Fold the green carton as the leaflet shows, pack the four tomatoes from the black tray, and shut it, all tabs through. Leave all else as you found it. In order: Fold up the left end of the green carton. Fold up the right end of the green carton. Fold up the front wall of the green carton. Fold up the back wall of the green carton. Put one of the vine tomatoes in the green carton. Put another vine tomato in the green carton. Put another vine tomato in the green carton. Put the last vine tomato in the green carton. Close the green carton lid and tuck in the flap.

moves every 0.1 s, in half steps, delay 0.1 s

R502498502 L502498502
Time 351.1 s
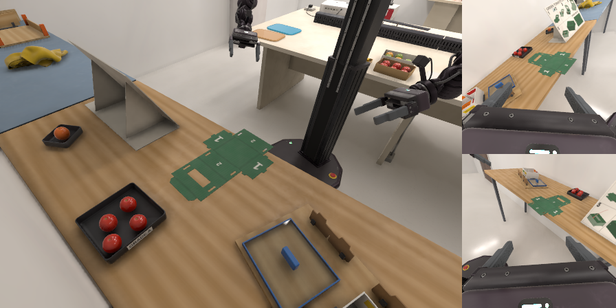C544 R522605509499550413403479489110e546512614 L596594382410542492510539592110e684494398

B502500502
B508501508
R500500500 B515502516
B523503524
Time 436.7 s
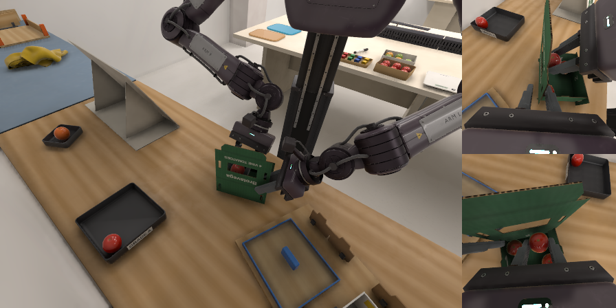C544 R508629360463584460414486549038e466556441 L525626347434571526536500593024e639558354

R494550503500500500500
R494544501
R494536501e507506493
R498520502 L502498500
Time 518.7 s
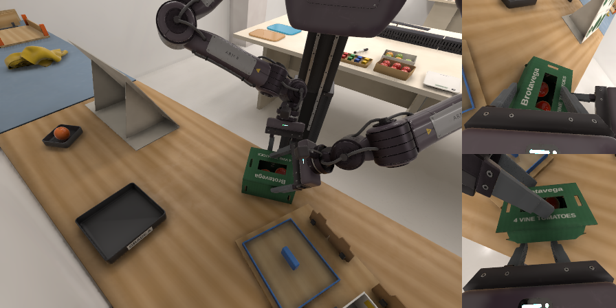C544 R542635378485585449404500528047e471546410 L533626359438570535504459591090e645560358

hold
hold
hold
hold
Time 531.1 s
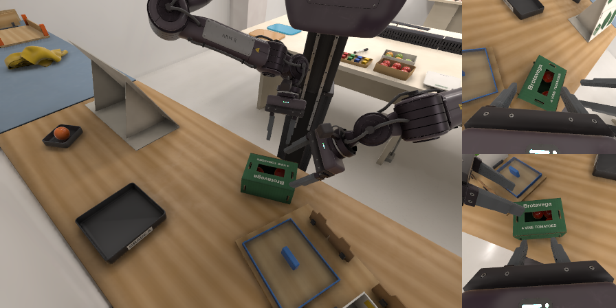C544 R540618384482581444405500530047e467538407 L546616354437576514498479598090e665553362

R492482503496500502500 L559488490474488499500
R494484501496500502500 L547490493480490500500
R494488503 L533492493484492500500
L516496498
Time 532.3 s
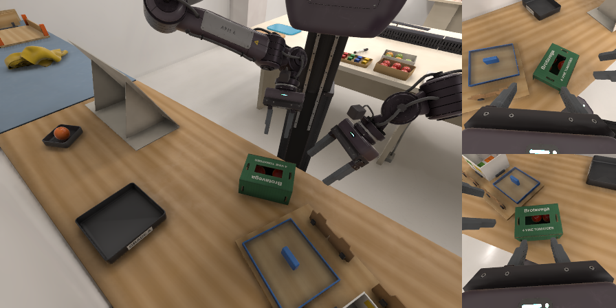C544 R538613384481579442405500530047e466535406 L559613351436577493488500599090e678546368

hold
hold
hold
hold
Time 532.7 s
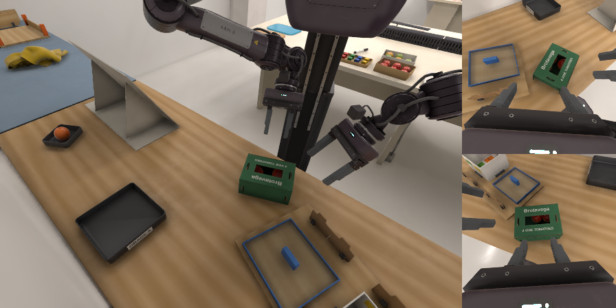C544 R538614384481579442405500530047e466535406 L559613351436577493488500599090e678546368

hold
hold
hold
hold
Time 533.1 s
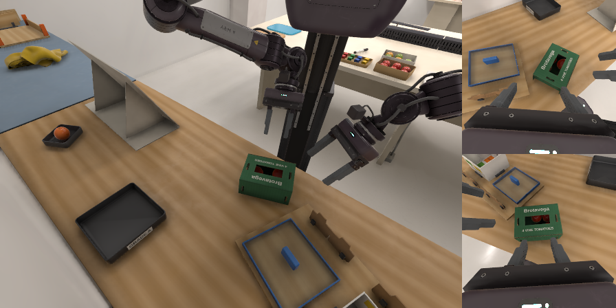C544 R538614384481579442405500530047e466535406 L559613351436577493488500599090e678546368

hold
hold
hold
hold
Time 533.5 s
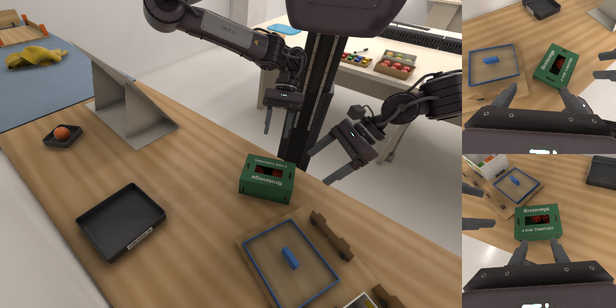C544 R538614384481579442405500530047e466535406 L559613351436577493488500599090e678546368

hold
hold
hold
hold
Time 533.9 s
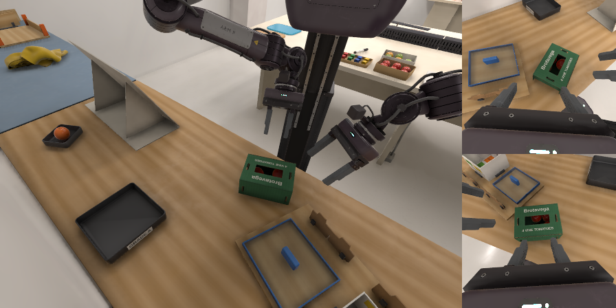C544 R538614384481579442405500530047e466535406 L559613351436577493488500599090e678546368

hold
hold
hold
hold
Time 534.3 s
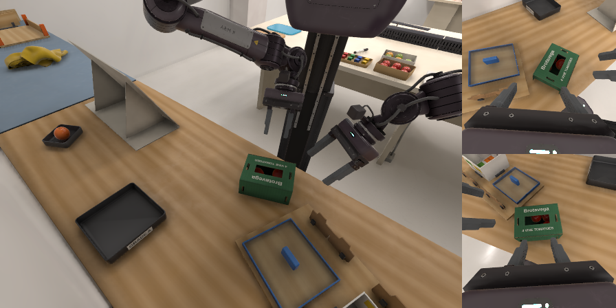C544 R538614384481579442405500530047e466535406 L559613351436577493488500599090e678546368

hold
hold
hold
hold
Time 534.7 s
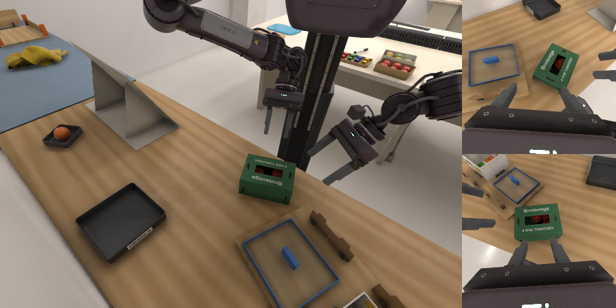C544 R538614384481579442405500530047e466535406 L559613351436577493488500599090e678546368

hold
hold
hold
hold
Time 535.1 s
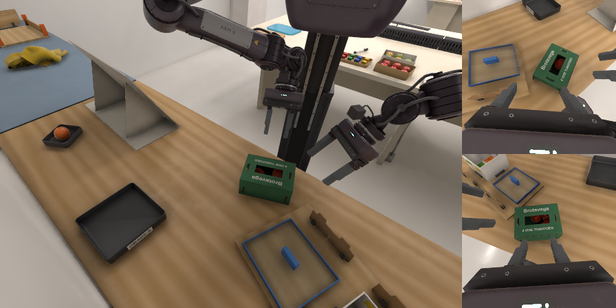C544 R538614384481579442405500530047e466535406 L559613351436577493488500599090e678546368

hold
hold
hold
hold
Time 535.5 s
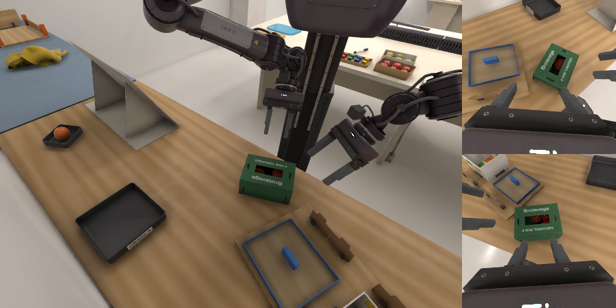C544 R538614384481579442405500530047e466535406 L559613351436577493488500599090e678546368

hold
hold
hold
hold
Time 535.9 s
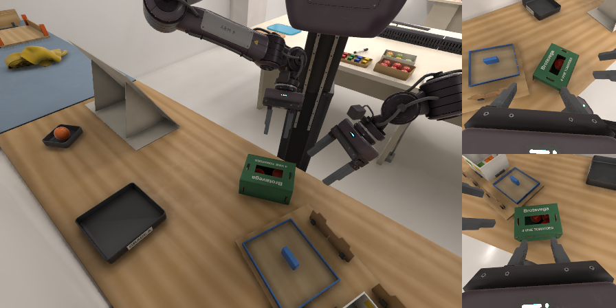C544 R538614384481579442405500530047e466535406 L559613351436577493488500599090e678546368

hold
hold
hold
hold
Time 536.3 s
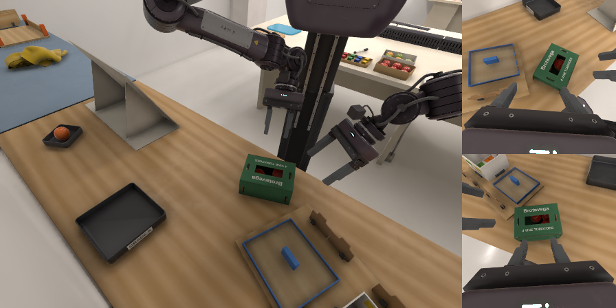C544 R538614384481579442405500530047e466535406 L559613351436577493488500599090e678546368

hold
hold
hold
hold
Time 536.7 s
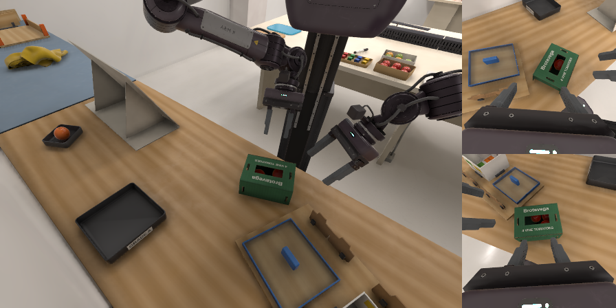C544 R538614384481579442405500530047e466535406 L559613351436577493488500599090e678546368

hold
hold
hold
hold
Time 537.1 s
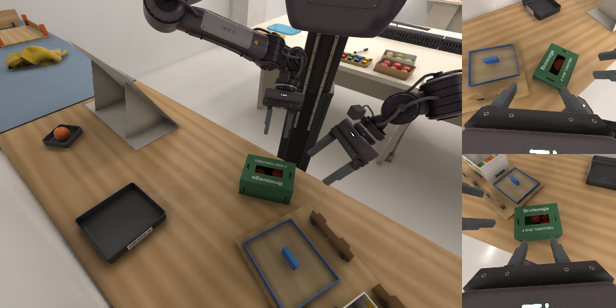C544 R538614384481579442405500530047e466535406 L559613351436577493488500599090e678546368

hold
hold
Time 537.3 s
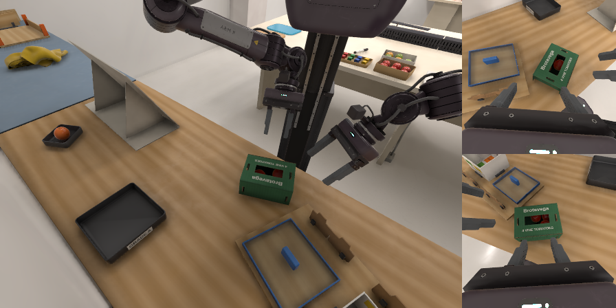C544 R538614384481579442405500530047e466535406 L559613351436577493488500599090e678546368

hold
hold
hold
hold
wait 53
done
